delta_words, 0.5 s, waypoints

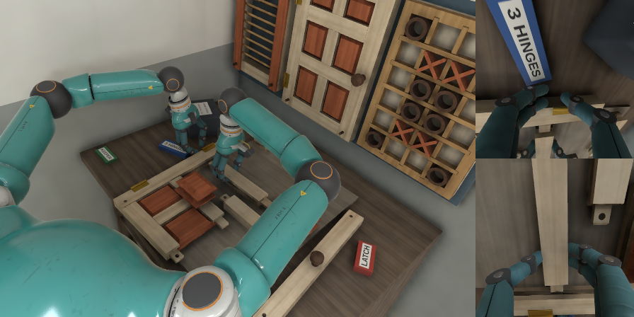R 17 702 765, 1 100 0, -70 1 -72, 32, tips 0 -25 145, 12 25 146, -12 25 147. L -86 703 880, 29 96 0, 65 -19 74, 18, tips 0 18 146, 12 -17 147, -12 -17 146. Base. Camera 742, 4 65 76, 100 -6 0

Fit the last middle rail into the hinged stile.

R right 1 down 4 tipaway 0 close 14t500532484i500473490m500473489 L right 0 close 1t500500500i500500500m500500500 B500500500
